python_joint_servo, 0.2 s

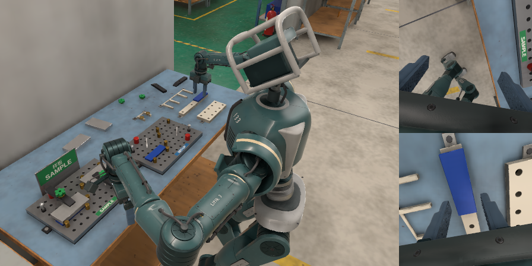R joints 85 70 -99 56 -83 78 -93, 448 -608 58, -1 1 -100, -98 21 1, 47. L joints 116 77 -107 117 99 -95 86, 373 349 195, 0 0 -100, 72 -70 0, 110. Torso joints 388. Base. Camera -1 888 941, 22 -77 -60, -95 -31 5
right.servo_j([1.481, 1.229, -1.730, 0.976, -1.452, 1.362, -1.618])
right.gripper.move(0.047)
left.servo_j([2.022, 1.343, -1.872, 2.050, 1.727, -1.650, 1.497])
left.gripper.move(0.110)
torso.move(0.388)
base.move(0.000, 0.000, 0.000)

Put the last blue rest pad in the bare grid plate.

right.servo_j([1.426, 1.196, -1.728, 0.888, -1.425, 1.316, -1.678])
left.servo_j([2.022, 1.343, -1.872, 2.050, 1.727, -1.651, 1.497])
